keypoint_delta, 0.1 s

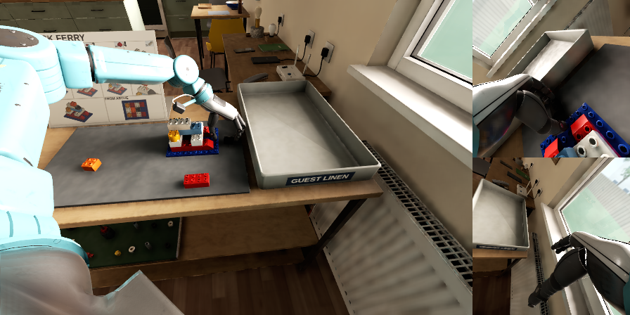R 284 77 132, 0 100 0, 56 0 83, 96, tips 15 -12 123, 21 106 124, 4 106 125. L -34 391 481, 0 100 0, -100 0 -1, 54, tips 15 -12 125, 21 -81 125, 4 -81 126. Base. Camera 427, 0 71 70, 100 0 0

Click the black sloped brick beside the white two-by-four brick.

L506501499509500502491500496t500495500i500505500m500505500 B500500500
